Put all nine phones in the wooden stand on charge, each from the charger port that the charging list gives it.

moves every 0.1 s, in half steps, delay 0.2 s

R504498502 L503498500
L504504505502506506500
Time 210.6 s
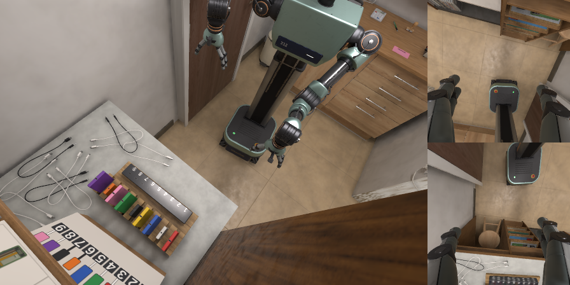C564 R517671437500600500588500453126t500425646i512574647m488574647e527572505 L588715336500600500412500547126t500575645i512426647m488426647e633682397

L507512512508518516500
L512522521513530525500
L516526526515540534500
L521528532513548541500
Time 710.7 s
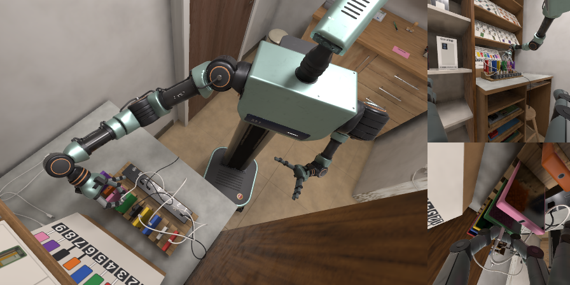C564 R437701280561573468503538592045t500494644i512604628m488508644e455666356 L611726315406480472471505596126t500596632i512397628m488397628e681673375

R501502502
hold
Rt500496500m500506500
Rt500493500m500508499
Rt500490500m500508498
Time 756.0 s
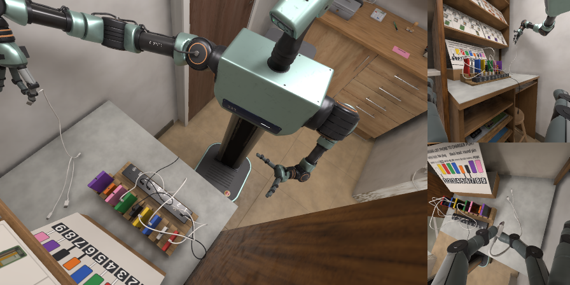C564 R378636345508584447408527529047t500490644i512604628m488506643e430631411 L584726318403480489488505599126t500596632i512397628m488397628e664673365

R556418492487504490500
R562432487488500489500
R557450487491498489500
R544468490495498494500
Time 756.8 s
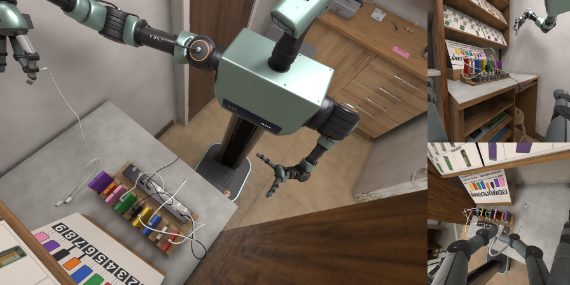C564 R396611343514576436413540529047t500490644i512604628m488506643e430625413 L584726318403480489488505599126t500596632i512397628m488397628e664673365

hold
hold
hold
R504498499
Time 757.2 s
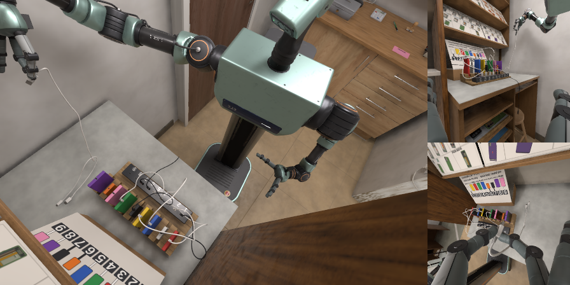C564 R395612342514575436414541529047t500490644i512604628m488506643e430625413 L584726318403480489488505599126t500596632i512397628m488397628e664673365

hold
hold
hold
hold
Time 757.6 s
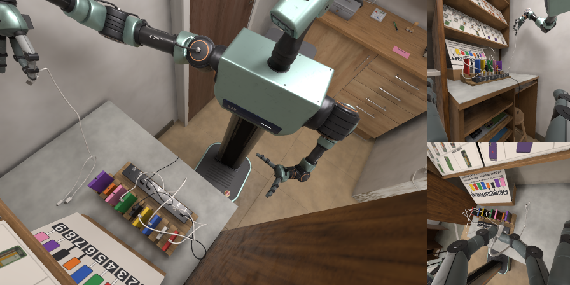C564 R396612342514575436414541529047t500490644i512604628m488506643e430625414 L584726318403480489488505599126t500596632i512397628m488397628e664673365

hold
hold
hold
hold
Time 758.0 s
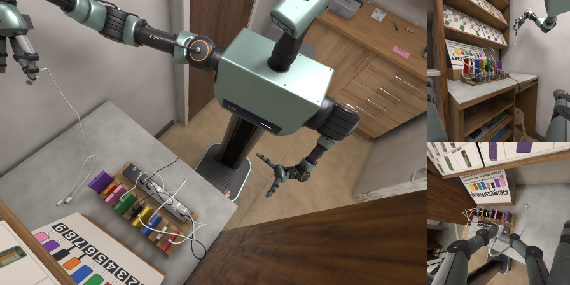C564 R396612342514575436414541529047t500490644i512604628m488506643e430625414 L584726318403480489488505599126t500596632i512397628m488397628e664673365

hold
R489484506498504510500
R474470516494510518500
R468460521494512521500
R465456524494514524500
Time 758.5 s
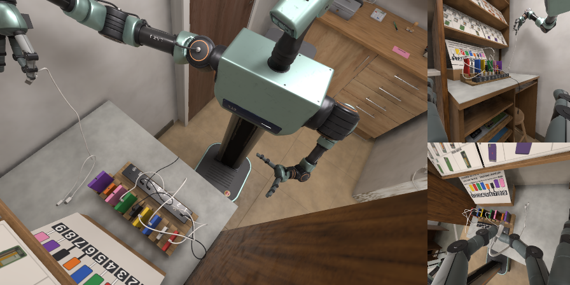C564 R394610343511575435413539530047t500490644i512604628m488506643e430625414 L584726318403480489488505599126t500596632i512397628m488397628e664673365

R465456524494514524500
R466458528494514521500
R471462527494514518500
R477468522496512517500
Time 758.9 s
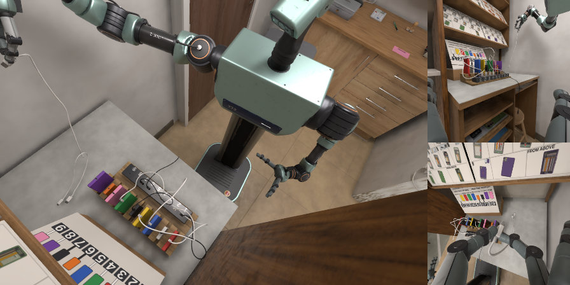C564 R386602348492572432411526537047t500490644i512604628m488506643e430623414 L584726318403480489488505599126t500596632i512397628m488397628e664673365

R489480512
hold
hold
hold
